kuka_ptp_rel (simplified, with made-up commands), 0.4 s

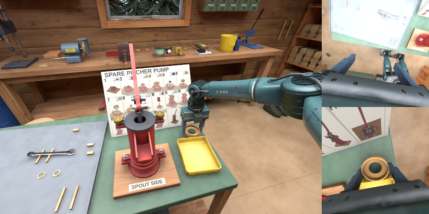R joints 94 32 -117 65 -75 70 30, 576 -257 37, -1 0 -100, -1 -100 0, 71. L joints 0 126 23 98 130 -103 20, 346 388 397, 0 0 -100, 0 -100 0, 110. Torso joints 410. Base. Head -11 34. Camera 116 -18 506, 81 -16 -57, -20 -98 0

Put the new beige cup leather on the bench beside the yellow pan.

R: PTP_REL {A1 -2.14, A2 -1.02, A3 -0.04, A4 -2.10, A5 -0.06, A6 -1.06, A7 -0.78}
R: GRIP(64.9)
L: PTP_REL {A1 -0.10, A2 0.07, A3 0.04, A4 -0.04, A5 0.03, A6 0.04, A7 0.00}
